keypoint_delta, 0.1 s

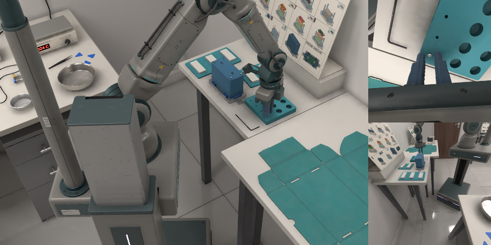R 217 1056 1101, 1 100 -1, 56 0 83, 14. Base. Camera 1899, -4 70 71, 100 6 0

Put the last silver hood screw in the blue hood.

R500503500500500500500500500 B500500500
